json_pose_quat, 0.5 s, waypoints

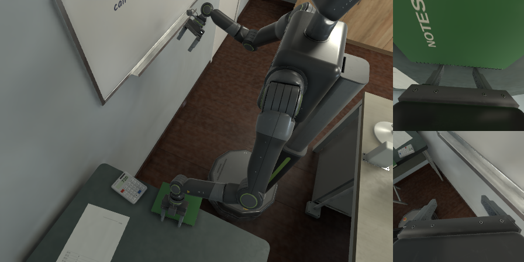R 631 -251 293, 35 57 -75, 84 -54 -2, 110. L 287 575 21, -6 53 -84, -99 -12 0, 70. Camera 153 753 1113, 18 -51 -84, -91 -41 6
{"right": {"position": [0.631, -0.251, 0.293], "rotation": [0.179, -0.820, -0.447, -0.309], "gripper": 0.110}, "left": {"position": [0.287, 0.575, 0.021], "rotation": [0.185, -0.719, 0.637, 0.208], "gripper": 0.070}}

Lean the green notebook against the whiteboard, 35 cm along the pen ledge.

{"right": {"rotation": [0.179, -0.820, -0.447, -0.310]}, "left": {"position": [0.285, 0.558, 0.062], "rotation": [0.258, -0.727, 0.607, 0.190], "gripper": 0.050}}
